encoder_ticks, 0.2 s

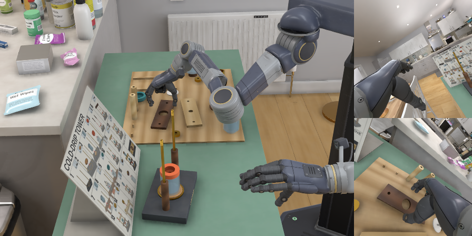R joints 32 65 84 98 -35 -79 -58, 189 -662 69, 1 1 -100, 36 -93 -1, 72, tips 15 3 124, 24 90 125, 7 90 125, -10 40 66, -21 39 59. L joints 6 73 -39 43 102 -48 -51, 711 -67 289, 26 -68 -69, -43 56 -71, 96, tips 15 12 123, 21 -106 124, 4 -106 125, -13 -107 122, -28 -104 102. Torso joints 516. Base. Camera 1501 203 1013, -72 -44 -54, -50 86 -3
2410,2791,3004,3163,1653,1146,1388,72,15,3,124,24,90,125,7,90,125,-10,40,66,-21,39,59,2120,2876,1608,2538,3206,1503,1470,96,15,12,123,21,-106,124,4,-106,125,-13,-107,122,-28,-104,102,516,0,0,2048

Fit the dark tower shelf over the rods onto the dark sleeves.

2415,2762,3023,3147,1685,1176,1381,72,15,4,124,24,91,125,7,90,125,-10,41,66,-21,39,59,2120,2876,1608,2538,3206,1502,1470,96,15,12,123,21,-106,124,4,-106,125,-13,-107,122,-28,-104,102,516,0,0,2048
